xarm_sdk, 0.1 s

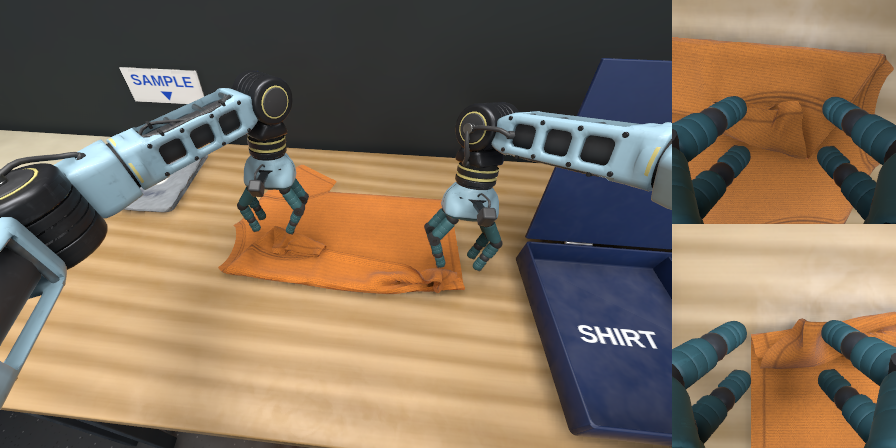R 489 -170 895, -38 0 -92, -1 100 0, 46, tips 19 -31 131, 19 31 131, -19 32 131, -19 -31 131. L 526 160 910, -23 0 -97, -1 100 0, 46, tips 19 32 131, 19 -31 131, -19 -31 131, -19 31 131. Base. Head 6 49. Camera 133 8 1367, 65 7 -75, 10 -100 0
right.set_servo_cartesian([489.2, -169.7, 895.1, 179.9, -22.5, -179.6])
right.set_gripper_position(346)
right.move_thumb(18.6, -30.7, 131.0)
right.move_index(18.6, 31.1, 131.0)
right.move_middle(-18.6, 31.6, 130.9)
right.move_ring(-18.6, -31.2, 130.9)
left.set_servo_cartesian([526.5, 160.2, 910.5, -179.9, -13.0, -179.7])
left.set_gripper_position(352)
left.move_thumb(18.6, 31.5, 131.2)
left.move_index(18.6, -30.9, 130.9)
left.move_middle(-18.6, -31.2, 130.7)
left.move_ring(-18.6, 31.3, 130.7)
base.move(0.0, 0.0, 0.0)
head.move(5.7, 48.7)

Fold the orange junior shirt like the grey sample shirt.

right.set_servo_cartesian([497.2, -176.2, 915.1, 180.2, -15.0, -179.7])
right.set_gripper_position(351)
right.move_thumb(18.6, -30.9, 131.0)
right.move_index(18.6, 31.5, 130.6)
right.move_middle(-18.6, 32.2, 130.7)
right.move_ring(-18.6, -31.1, 131.0)
left.set_servo_cartesian([527.0, 163.0, 926.8, -179.8, -9.1, -179.7])
left.move_thumb(18.6, 31.6, 131.1)
left.move_index(18.6, -31.6, 130.7)
left.move_middle(-18.6, -31.2, 130.6)
left.move_ring(-18.6, 31.2, 130.8)
base.move(-0.1, -0.1, 0.0)
head.move(5.8, 48.7)
